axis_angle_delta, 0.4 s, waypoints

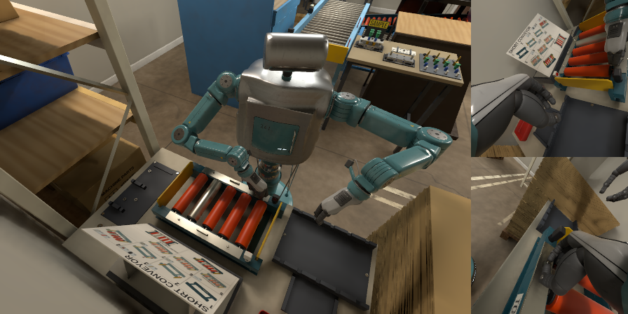R 363 -6 74, 1 1 -100, 34 94 1, 3, tips 19 34 106, 18 58 108, 6 45 71. L 479 241 247, 0 -1 -100, -71 70 -1, 20, tips 15 -29 125, 21 -64 125, 4 -64 125. Base. Camera 897 58 941, -62 -20 -76, -31 95 1

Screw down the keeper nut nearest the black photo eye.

right position: -0.1 0.0 0.0; gripper: 0.6; thumb: -0.8 -0.1 -0.1; index: 0.7 0.2 -0.1; middle: 0.0 0.0 -0.1
left position: 0.0 0.0 0.0; thumb: 0.0 0.0 0.0; index: 0.0 0.0 0.0; middle: 0.0 0.0 0.0
base: 0.0 0.0 0.0
